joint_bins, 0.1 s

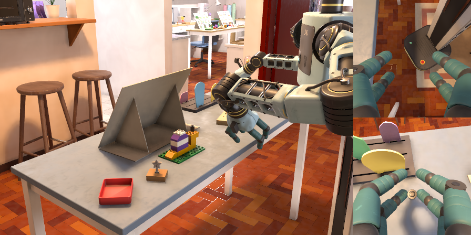R joints -44 41 49 102 44 -45 107, 354 -694 902, 58 -44 -69, -60 -80 0, 12, tips 19 -14 131, 19 14 131, -19 15 131, -19 -15 131. L joints 23 75 -40 129 106 -77 11, 294 158 952, -32 -52 -79, -86 51 0, 58, tips 19 37 131, 19 -37 131, -19 -37 131, -19 37 131. Torso joints 734. Base. Camera 363 1147 1353, 14 -93 -33, -99 -15 -1

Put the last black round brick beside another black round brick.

130 124 121 141 115 122 139 28 128 128 128 128 128 128 128 128 128 128 128 128 128 128 128 128 128 128 128 133 128 128 128 128 128 128 128 128 128 128 128 128 128 128 128 128
